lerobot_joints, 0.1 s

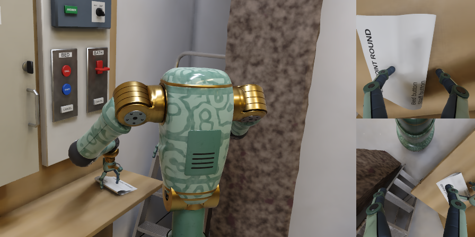R joints 58 23 -70 113 62 -106 -10, 316 -15 970, 0 0 -100, 0 100 0, 83, tips 0 -50 96, 0 49 97. L joints 38 31 -49 76 45 -83 -29, 413 181 821, 1 0 -100, -50 86 -1, 60, tips 0 36 97, 0 -35 97. Torso joints 463. Camera -884 333 1445, 92 -29 -26, -29 -96 6
{"right_j1.pos": 57.5, "right_j2.pos": 23.3, "right_j3.pos": -70.1, "right_j4.pos": 113.4, "right_j5.pos": 61.7, "right_j6.pos": -105.8, "right_j7.pos": -9.6, "right_grip.pos": 100, "right_thumb_x.pos": 0.0, "right_thumb_y.pos": -49.5, "right_thumb_z.pos": 96.4, "right_index_x.pos": 0.0, "right_index_y.pos": 49.0, "right_index_z.pos": 96.9, "left_j1.pos": 37.6, "left_j2.pos": 30.7, "left_j3.pos": -48.8, "left_j4.pos": 76.0, "left_j5.pos": 45.2, "left_j6.pos": -83.2, "left_j7.pos": -29.4, "left_grip.pos": 72, "left_thumb_x.pos": 0.0, "left_thumb_y.pos": 35.7, "left_thumb_z.pos": 96.6, "left_index_x.pos": 0.0, "left_index_y.pos": -35.5, "left_index_z.pos": 96.9, "t1.pos": 462.9}

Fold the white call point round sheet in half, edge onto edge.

{"right_j1.pos": 57.5, "right_j2.pos": 23.3, "right_j3.pos": -70.0, "right_j4.pos": 113.4, "right_j5.pos": 61.7, "right_j6.pos": -105.8, "right_j7.pos": -9.7, "right_grip.pos": 100, "right_thumb_x.pos": 0.0, "right_thumb_y.pos": -49.5, "right_thumb_z.pos": 96.5, "right_index_x.pos": 0.0, "right_index_y.pos": 49.0, "right_index_z.pos": 96.9, "left_j1.pos": 38.4, "left_j2.pos": 30.1, "left_j3.pos": -49.4, "left_j4.pos": 75.2, "left_j5.pos": 44.7, "left_j6.pos": -84.5, "left_j7.pos": -29.0, "left_grip.pos": 73, "left_thumb_x.pos": 0.0, "left_thumb_y.pos": 35.9, "left_thumb_z.pos": 96.6, "left_index_x.pos": 0.0, "left_index_y.pos": -35.6, "left_index_z.pos": 96.9, "t1.pos": 462.9}
